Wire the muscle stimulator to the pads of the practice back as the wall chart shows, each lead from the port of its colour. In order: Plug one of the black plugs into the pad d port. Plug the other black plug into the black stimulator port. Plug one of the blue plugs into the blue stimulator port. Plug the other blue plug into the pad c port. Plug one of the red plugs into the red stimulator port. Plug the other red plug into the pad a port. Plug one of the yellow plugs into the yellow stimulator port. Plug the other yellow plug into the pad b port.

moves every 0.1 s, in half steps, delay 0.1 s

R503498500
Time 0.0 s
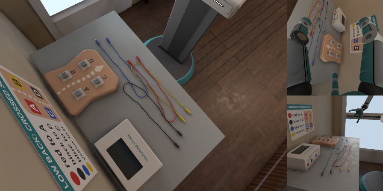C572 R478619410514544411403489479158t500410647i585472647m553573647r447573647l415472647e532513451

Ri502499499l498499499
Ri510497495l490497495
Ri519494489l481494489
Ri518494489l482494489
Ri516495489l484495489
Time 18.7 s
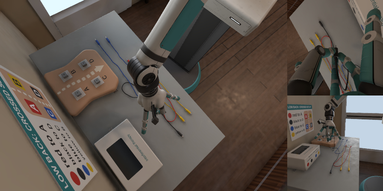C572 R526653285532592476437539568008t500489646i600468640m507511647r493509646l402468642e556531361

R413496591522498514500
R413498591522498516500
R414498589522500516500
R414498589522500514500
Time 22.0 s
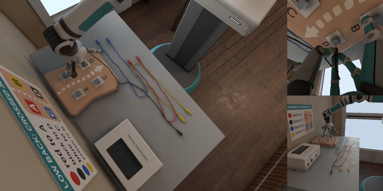C572 R440673347500596527433480572008t500488646i589471645m507511646r493509646l400468640e523571375

R503502500
hold
hold
R501500502
R501502502499500498500
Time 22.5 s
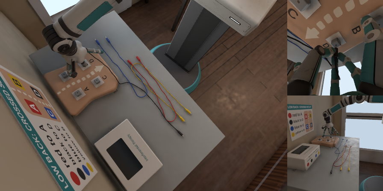C572 R440674347501597525433483572008t500488646i589471645m507511646r493509646l400468640e522572375

R502504503495500496500
R502504503
R501504502
R501504502
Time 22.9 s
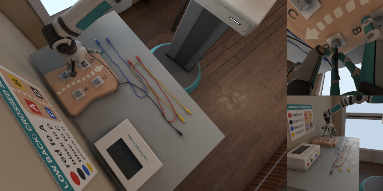C572 R440675347503597522433485572008t500488646i589471645m507511646r493509646l400468640e522573376

R503504500
R503504500
R503506500
hold
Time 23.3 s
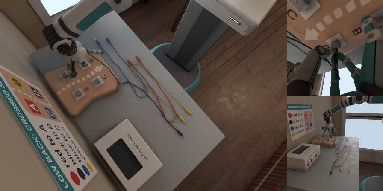C572 R440676347503597522433485572007t500488646i589471645m506511646r493508646l400468640e522574376

hold
hold
R502504503
R502506503
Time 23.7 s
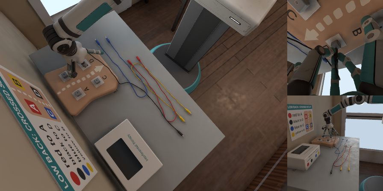C572 R440676347503597522433485572007t500488646i589471645m506511646r493508646l400468640e522575376

R502508503
R503508500
hold
hold
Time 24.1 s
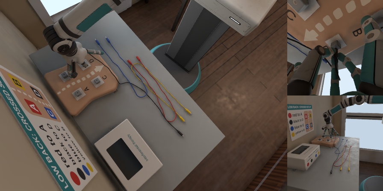C572 R440677347503597522433485572007t500489646i589471645m506511646r493508646l400468640e521576376

hold
R501498502
hold
hold
hold
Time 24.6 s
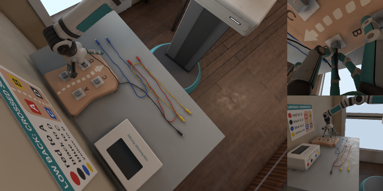C572 R440677347503597522433485572007t500488646i589471645m506511646r493508646l400468640e522576376

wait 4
Rt500506497r503497498
R504500502t500502498i507497497m500498499r501500499l496499497
R504502502t500495499i513495492m504503499r497505500
Rt500491500i517494489m506506500r495508501l490497492
R501502502t500490501i515495489r495509501
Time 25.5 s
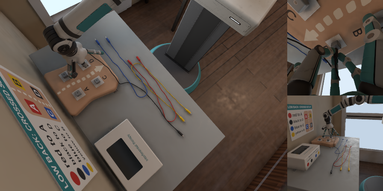C572 R440677347503597522433485572010t500488646i595469642m507512646r492509646l399468639e522575376

Rt500494501r497506501
Ri507498495
Ri505499496l496499497
Rl496499496
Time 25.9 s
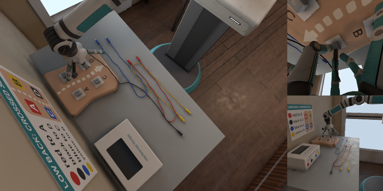C572 R440678347503597522433485572026t500479647i610464631m512517646r488517646l391465633e521576376

Rl496499496
R503496500i502499498
R504490502491500501500l499499499
R502484503484498502500
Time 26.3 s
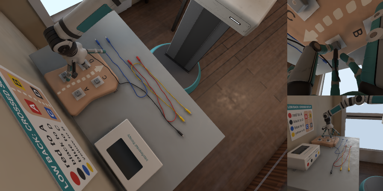C572 R440678347503597522433485572027t500478647i610464631m512517646r488517647l387464629e521576376

R504480505480498502500i501500499
R505482504480500502500
R502482503480500502500
R501484502481498501500i501499499
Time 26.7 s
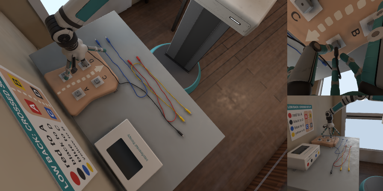C572 R440675347501600509432494573027t500478647i612464630m512517646r488517647l387463629e522564380

Ri502499498
hold
Ri501500499
hold
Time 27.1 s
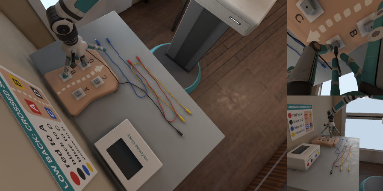C572 R440673347500600501432500573027t500478647i613463629m512517646r488517647l387463629e522560382

R503496500498500501500t500502500m499499500r501498500
R503494500t500505500m497496500r503495500
R502492499498500501500t500509500m495493500
R502494499t500505500m497496500r503496500
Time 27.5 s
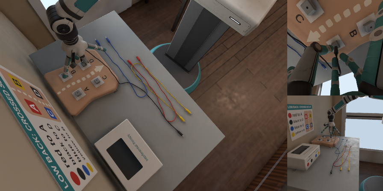C572 R440672347500600500432500573021t500482647i613463629m511515647r489515647l387463629e522559382

Rt500505500m497496500r503496500
Rt500501499m499499499r501499499
Rt500505498i498501502m498497498r502497498l502501502
Rt500502500i500500499m499499500r501498500l500500499
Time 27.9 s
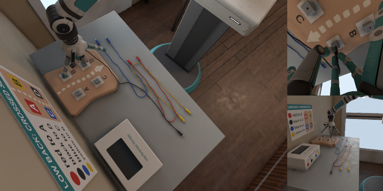C572 R440672346500600500432500573011t500487646i613463629m508511646r492511646l387463629e522559383

Rt500501500i499500500m500499500r501499500l500500499
Rt500502499i498501502m498497499r502497499l502501502
Rt500505497i496501504m496495497r504495497l504501504
Ri494502505l506502505
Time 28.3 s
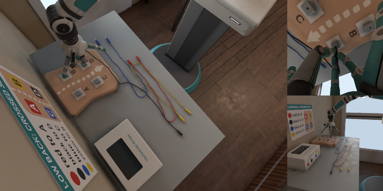C572 R440672346500600500432500573006t500490645i611464630m507509646r493509646l389464630e522559383

Ri494502505m497497498r503497498l506502505
Ri494502505l506502505
Ri494502504l506502504
Ri494502504l506502504
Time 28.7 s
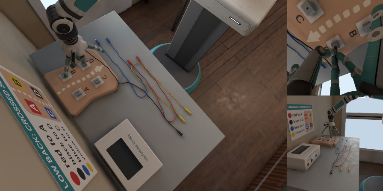C572 R440672346500600500432500573003t500492644i604466636m506508645r494508645l396466636e522559383

R501500502i494502504l506502504
Ri493502504l507502504
R501502502i493502504l507502504
R501504502i493502504l507502504
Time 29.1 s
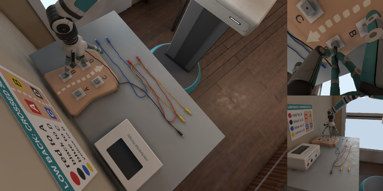C572 R440672347500600500432500573003t500492644i597469641m506508645r494508645l403469641e522559383

R503506500i494502503l506502503
R503506500
R503508500
R503510500
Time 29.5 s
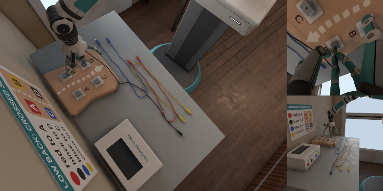C572 R440673346500600500432500573003t500492644i590471644m506508645r494508645l410471644e522560382

R503510500
R504510502
R504510502
R504512502
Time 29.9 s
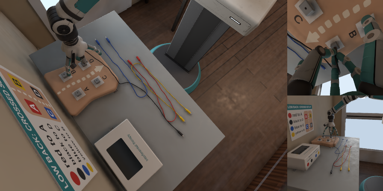C572 R440673346499600500432500573003t500491644i590471645m506508645r494508645l410471645e522560382

R504512502
R504514502
hold
R504516502
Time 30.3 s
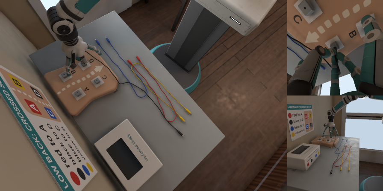C572 R440674346499600500432500573003t500491644i590471645m506508645r494507644l410471645e521561382

Ri502499499r501499500l498499499
Rt500502499i504499498m498499499l496499498
hold
Ri504499498l496499498
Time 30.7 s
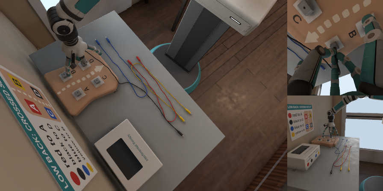C572 R440674346499600500432500573003t500491645i592470644m506507645r494507644l408470644e521561382

hold
R508514501
hold
R508516501
hold
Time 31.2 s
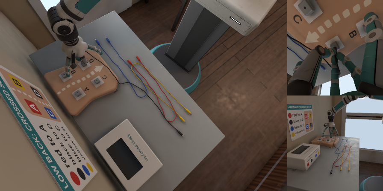C572 R440674346499600500432500573003t500491645i595469642m506508645r494507644l405469642e521561382

R508518501
R508520501
R508520501
R507516503
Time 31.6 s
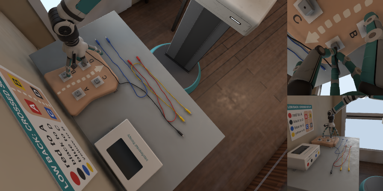C572 R440675347499600500432500573003t500491645i595469642m506508645r494507644l405469642e521561382

hold
hold
R506506501t500502499i502499499m499499500r501500500l498499499
R503498500t500495501i506498496m503505502r497506502l494498496
R501496502t500483502i513496491m509514502r490514502l487496491
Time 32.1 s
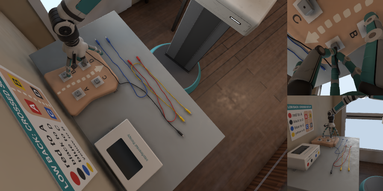C572 R440675347499600500432500573003t500491645i595469642m507508645r494507644l405469642e521561382

R501496502t500477502i515495489m513519502r489516502l485495489
R501492502t500480501i512496491m511516501r489516501l487496490
Rt500489500l493498495
R503492500i503499497l497499497
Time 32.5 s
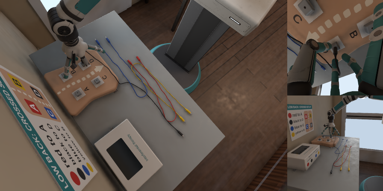C572 R440674347500600500432500573041t500470647i610464632m517523647r484522646l390464632e521561382

R504490499
R504488499
R503486500
R503482500
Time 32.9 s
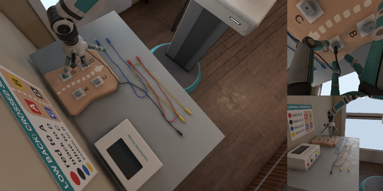C572 R440673346500600500432500573052t500466647i612464629m520527647r480527646l388464629e522559382

R503476498
R503464498
R504452499
R506450498
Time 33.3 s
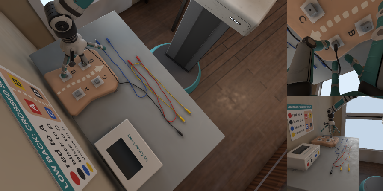C572 R441668346500600500432500573052t500466647i612464629m520528647r480527646l387463629e523556383

R505454496
R503466498
R503476500
R503488500
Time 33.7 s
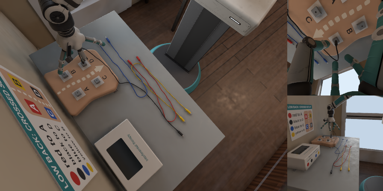C572 R441658345500600500432500573052t500466647i612464629m520528647r480527646l387463629e525550383

hold
hold
hold
R516492491
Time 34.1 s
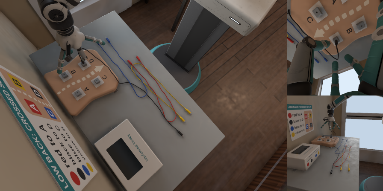C572 R441657345500600500432500573052t500466647i612464629m520528647r480527646l387463629e525550383

R533486481
R557476466
R575472453
R589470443500498500500
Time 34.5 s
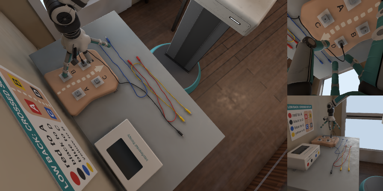C572 R450654340500600500432500573052t500466647i612464629m520528647r480527646l387463629e529544382

R599470436
R604474432
R607478433500498500500
R607484433
